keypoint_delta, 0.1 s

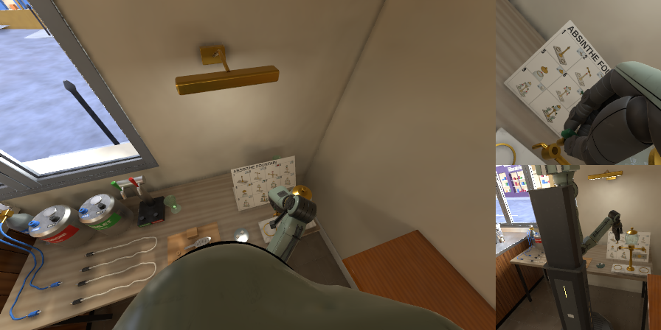R 135 711 343, 14 99 5, -38 1 92, 3, tips 19 44 148, 30 66 150, 8 66 150, -13 52 67. Base. Head -18 50. Camera 1042, 0 77 64, 100 0 0

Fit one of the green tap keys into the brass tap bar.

R514516502502500506508500499t501516495i498491497m499492496r500500500 B500500500 E500500
